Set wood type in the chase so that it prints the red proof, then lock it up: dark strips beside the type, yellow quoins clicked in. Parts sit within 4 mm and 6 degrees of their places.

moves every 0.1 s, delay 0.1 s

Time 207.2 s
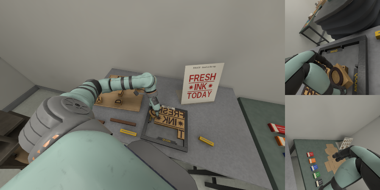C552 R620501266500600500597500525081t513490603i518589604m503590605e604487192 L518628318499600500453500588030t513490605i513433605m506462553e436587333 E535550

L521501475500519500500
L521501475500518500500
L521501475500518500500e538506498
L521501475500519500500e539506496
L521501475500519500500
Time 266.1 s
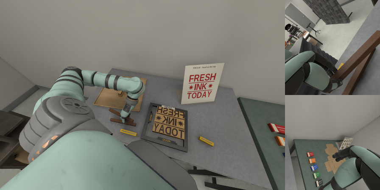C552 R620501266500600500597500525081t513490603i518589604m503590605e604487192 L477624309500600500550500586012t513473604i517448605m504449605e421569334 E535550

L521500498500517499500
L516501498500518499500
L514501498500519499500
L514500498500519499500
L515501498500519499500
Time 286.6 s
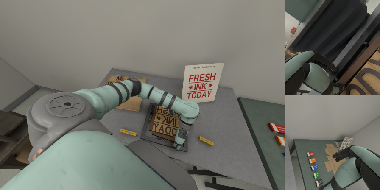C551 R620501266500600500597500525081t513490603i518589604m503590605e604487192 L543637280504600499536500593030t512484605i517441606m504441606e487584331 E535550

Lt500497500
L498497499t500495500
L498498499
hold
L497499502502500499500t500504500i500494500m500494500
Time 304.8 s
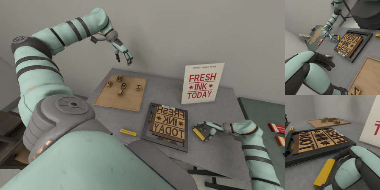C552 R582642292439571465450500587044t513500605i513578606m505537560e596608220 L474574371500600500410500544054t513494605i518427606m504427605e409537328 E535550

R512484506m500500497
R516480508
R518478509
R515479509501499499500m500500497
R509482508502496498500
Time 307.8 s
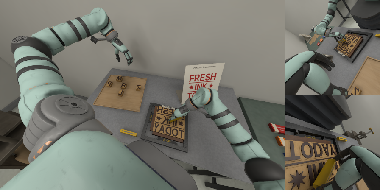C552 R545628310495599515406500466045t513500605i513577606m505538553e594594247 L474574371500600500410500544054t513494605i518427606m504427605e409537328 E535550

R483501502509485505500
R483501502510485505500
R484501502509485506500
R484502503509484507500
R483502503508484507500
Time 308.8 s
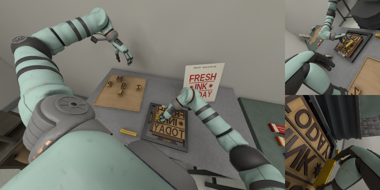C552 R526631315459586531440500420045t513500605i513577606m505538553e584592255 L474574371500600500410500544054t513494605i518427606m504427605e409537328 E535550

R484502504506484509500
R484501504505485509500
R485501503504486509500
R488501502503489507500
R492500501502493505500
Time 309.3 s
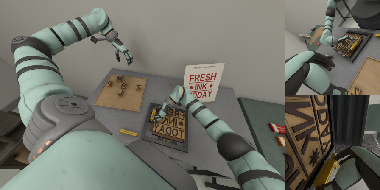C552 R516632317435573522468499405045t513500605i513577606m505538553e575587263 L474574371500600500410500544054t513494605i518427606m504427605e409537328 E535550

R496499500502496503500
R499498499
hold
hold
hold
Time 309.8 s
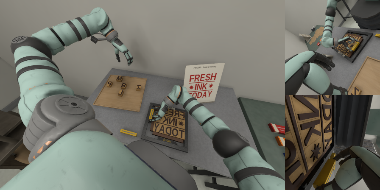C552 R514633318432570520473500404045t513500605i513577606m505538553e571585266 L474574371500600500410500544054t513494605i518427606m504427605e409537328 E535550

R500502497
R500505496500501499500e500499501
R500506497e499496502
R500505498e496497503
R500505498e495498503
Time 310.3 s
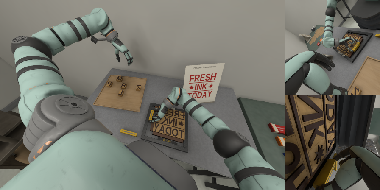C552 R514635318433571520472500404045t513500605i513577606m505538553e571584266 L474574371500600500410500544054t513494605i518427606m504427605e409537328 E535550

R500505498e495498503
R501504498500500500500e496497503
R500503498e496498503
R500502498e496498503
Re497498502
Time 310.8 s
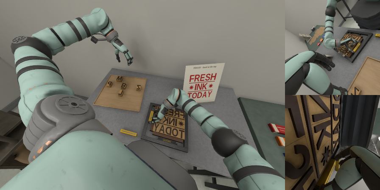C552 R514639318432571520472500404045t513500605i513577606m505538553e569583266 L474574371500600500410500544054t513494605i518427606m504427605e409537328 E535550

R501499498
hold
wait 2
Rt500509501i500492501 Lt500496500i500504500m500506500
Rt500499500i500499500 Lt500491500i500510500m500511500
Ri500501500 Lt500490500i500511500m500512500
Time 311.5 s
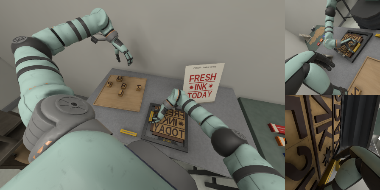C552 R514639318432571520472500404045t513500605i513578606m505538553e569583267 L474575371500600500410500544052t513493605i518428606m504428605e409537328 E535550

Rt500499500i500501500 Lt500490500i500505500m500505500
Rt500498500i500502500 Lt500496500i500505500m500504500
Rt500497500i500503500 Lt500499500i500502500m500501500
Rt500497500i500504500 Lt500497499i500506499m500503499
Rt500497500 Lt500498500i500501500m500501500
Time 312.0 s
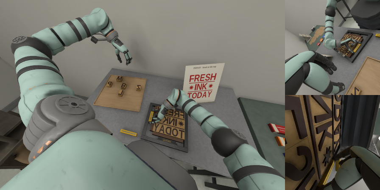C552 R514639318432571520472500404050t513497605i513581605m505538553e569583267 L474575371500600500410500544031t513482605i517439606m504439605e409537328 E535550

Ri500501500 Lt500499500
Rt500500501i500499500 Li500499500
R501497498i501500500m500499502 L501500496500501500500
R504494497i500501500m500499504 L501503492500503500500
R509489495m500499506e515494500 L501508484500507500500
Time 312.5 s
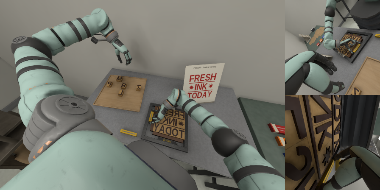C552 R515639317432571520472500404053t513494605i513583605m505537554e570583267 L474575370500600500411500546028t513481605i518441605m504440605e409537328 E535550

R514484494m500500505e522492499 L502514475500512500500
R520480492500499500500m500500505 L502520469500515500500
R525477488499496499500 L502523466500516500500
R531476484499493497500 L502523465500517500500
R536475481499490494500m500500501 L502523465500518500500
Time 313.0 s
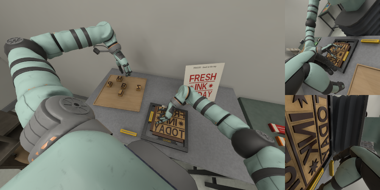C552 R523630314433572518474500403053t513495605i513584605m505536561e582579264 L475584358500600500423499564028t513481605i518441605m504440605e406537325 E535550

R540475479498487493500 L502523465500518500500
R541475477498486493500 L502523465499517500500
R542475476499485492500 L502524465499517500500
R542475476499485492500 L502524465500517500500
R542474476500485492500 L502523464500517500500e502520504
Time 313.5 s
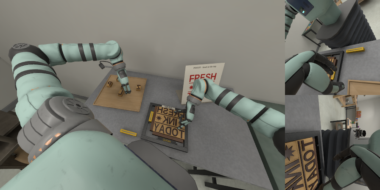C552 R545618303441580503497501400053t513495605i513584605m505536562e599564261 L476598339500600500448500586028t513481605i518441605m504440605e405541325 E535550

R543474476500485492500 L502523464500517500500
R542475476500485492500 L502523465500517500500
R542475476501485492500 L502524465500518500500
R543475476502485492500 L502524465500518500500
R543475476502485492500 L502523465500517500500
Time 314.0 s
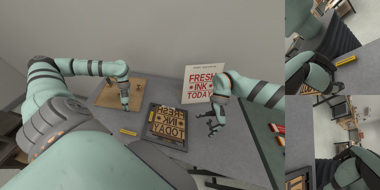C552 R571603289456589489526501404053t513495605i513584605m505536562e610543254 L477614318500600501483499599028t513481605i518441605m504440605e407552327 E535550

R543477476502485492500 L502523465500517500500
R543479475502485492500 L502523465500517500500
R544480475503484492500 L502522466500517500500
R545481474504484492500e509471469 L502521468500516500500
R545481474505484492500e509475465 L502517474500512500500
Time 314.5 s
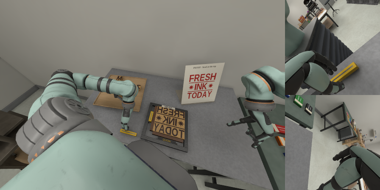C552 R596592275473595484552501415053t513495605i513584605m505536562e616523241 L478628300501600500516500599028t513481605i518441605m504440605e413569329 E535550

R545482474505484492500e508477462 L502510481500508500500
R545482474505485493500 L500505489500505500500
R545482474505485493500
R545482474506484493500
R545482474506484494500
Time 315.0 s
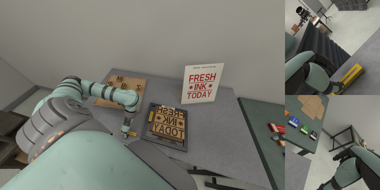C552 R621583262489599489574501433053t513495605i513584605m505536562e620512218 L478633294501600500527500596028t513481605i518441605m504440605e417578329 E535550

R544482475506485494500e502501448
R541483476506486495500
R534486480505489496500
R523490487504492497500
R512494493
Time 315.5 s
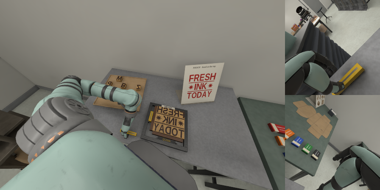C551 R642575250498600499588501453053t513495605i513584605m505536562e620511191 L478632294501600500527500596028t513481605i518441605m504440605e417577329 E535550

R504497497
R500498500500499499500
hold
hold
hold
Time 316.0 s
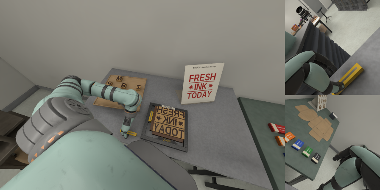C552 R644574249500600500590500456053t513495605i513584605m505536562e620512187 L478632294501600500527500596028t513481605i518441605m504440605e417577329 E535550

hold
L499500500
hold
hold
L499499499
hold
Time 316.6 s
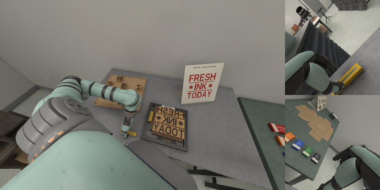C552 R644574249500600500590500456053t513495605i513584605m505536562e620512187 L478633294501600500527500596028t513481605i518441605m504440605e417577329 E535550

L499500499
L498506500500499501500
R499498499t499500500 L498512500
L498514499
L499513499
L499509499
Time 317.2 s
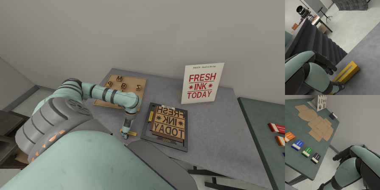C551 R644574249500600500590500456053t513494605i513584605m505536562e620512187 L477637294500600500526500597028t513481605i518441605m504440605e417580327 E535550

L500505499
R499499499 L500502499
hold
hold
Lt500496500i500502500m500503500
Lt500494500i500505500m500505500
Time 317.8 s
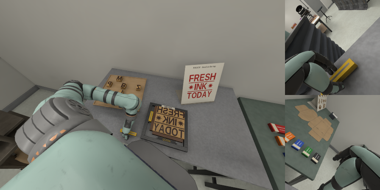C551 R644574249500600500590500456053t512495605i513584605m505536562e620512187 L477641294500600500526500596028t513481605i518441605m504440605e417582326 E535550

Lt500494500m500505500
Lt500495500i500505500m500505500
Lt500499500i500505500m500505500
Li500505500m500506500
Lt500495498i500502499m500501499
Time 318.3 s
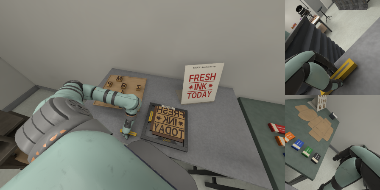C551 R644574249500600500590500456053t512495605i513584605m505536562e620512187 L477641294500600500526500596016t513476605i518447606m504447606e417582326 E535550

Lt501488497i500503499m500501499
Lt501483495i500505498m500502498
Li500508497m500504498
Lm500506498
L499496499i499509497
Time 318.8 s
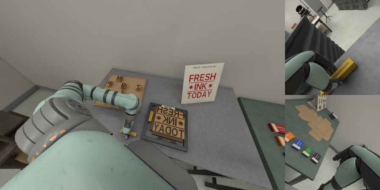C552 R644574249500600500590500456053t512495605i513584605m505536562e620512187 L477641294500600500526500596013t513473604i518447605m504447605e417582326 E535550

L499491499
L499484500
L501479500
L505477498
L512479497
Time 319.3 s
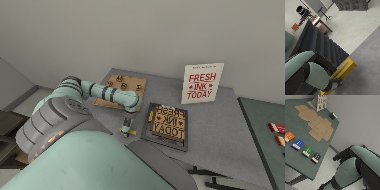C551 R644574249500600500590500456053t512495605i513584605m505536562e620512187 L478634294500600500526500596013t513473604i517447605m503447606e417578328 E535550

L525485495e527509511
L536490492
L542494491500501500500
L545496491
L547498490
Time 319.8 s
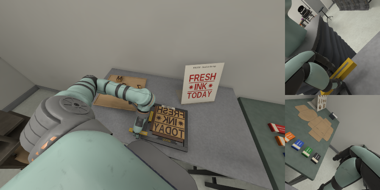C552 R644574249500600500590500456053t512495605i513584605m505536562e620512187 L493628291499600500527500596013t513473604i517447605m503447606e434582335 E535550

L546500490
L545503490e547513495
L545505490
L543505491500500498500
L538504492
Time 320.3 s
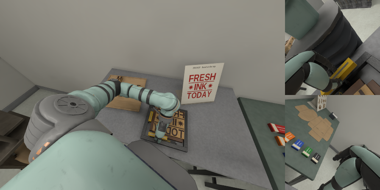C551 R644575249500600500590500456053t512495605i513584605m505536562e620512187 L519630286499600500528500596013t513473604i517447605m503447606e462589335 E535550

L527503494
L516502497500500499500
L507500499
hold
hold
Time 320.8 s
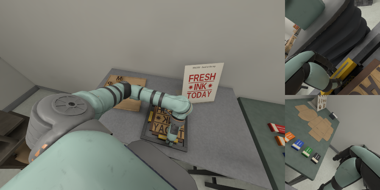C551 R644575249500600500590500456053t512495605i513584605m505536562e619512187 L532632283499600500528500596013t513473604i517447605m503447606e474590332 E535550

hold
hold
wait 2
L498499501
hold
hold
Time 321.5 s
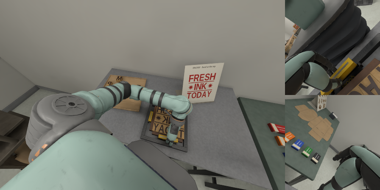C551 R644575249500600500590500456053t512495605i513584605m505536562e620512187 L532632284500600500528500596013t513473604i517447605m503447606e474590332 E535550

hold
L499503499500502500500
L498508499500503500500
L498509500500502500500
L499508499
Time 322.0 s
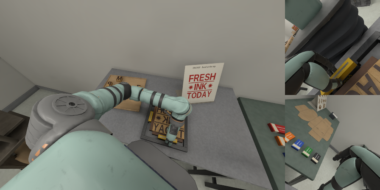C551 R644575249500600500590500456053t512495605i513584605m505536562e620512187 L532634284500600500530500595013t513473604i517447605m503447606e475591331 E535550

L499507499
L499506500
L498503500
L498500500
L499499500
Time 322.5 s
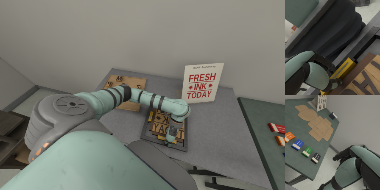C551 R644575249500600500590500456053t512495605i513584605m505536562e620512187 L532638284500600500531500595013t513473604i517447605m503447606e474593329 E535550

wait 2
Lt500490497i500507498m500504498
Lt500497499i500502499m500502499
Lt500501500i500499500m500499500
Lt500501500i500499500m500499500
Lt500501500i500498500m500498500
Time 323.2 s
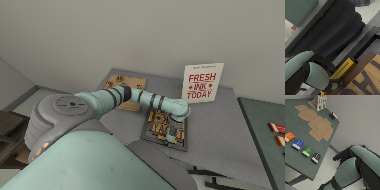C551 R644575249500600500590500456053t512495605i513584605m505536562e620512187 L532638284500600500531500595015t513474605i517447605m503447606e474593329 E535550

Lt500502500i500498500m500497500
Lt500506500i500495500m500494500
Lt500505500i500496500
Lm500497500
hold
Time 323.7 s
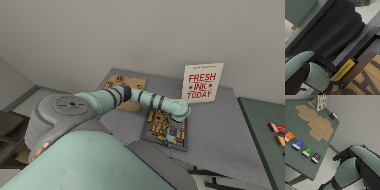C551 R644575249500600500590500456053t512495605i513584605m505536562e620512187 L532638284500600500531500595026t513479605i517442605m503441606e474593329 E535550

hold
L498497500
L498494500
L499489499m500501500e501498502
L499485499
L499484500
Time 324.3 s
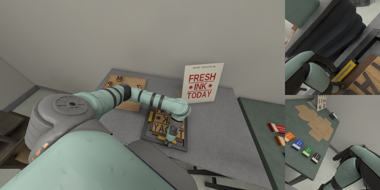C551 R644575249500600500590500456053t512495605i513584605m505536562e620512187 L532636284500600500531500595027t513480605i517441605m503440606e474592330 E535550

L499485500
L499489500
L499492500
hold
hold
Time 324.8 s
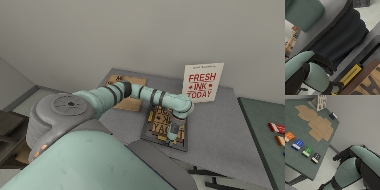C551 R644575249500600500590500456053t512495605i513584605m505536562e620512187 L532629284500600500531500595027t513481605i517441605m503441606e475588332 E535550

hold
Lt500501500i500498501m500500499
Lt500507501i500491502m500507495
Lt500518501i498481501m501519481
Lt500525499i496476498m501520468
Lt500523498i496480497m501512468
Lm501504480
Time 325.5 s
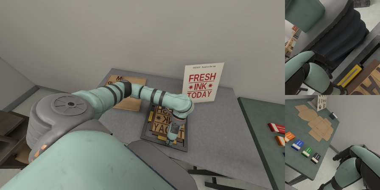C551 R644575249500600500590500456053t512495605i513584605m505536562e620512187 L532629284500600500531500595043t512496606i516422607m504459586e476588332 E535550

Lm501502491
Lm500501495
Lm500500496
L498498500500499500500t500492500i499504501
L497499502500497500500t500490499
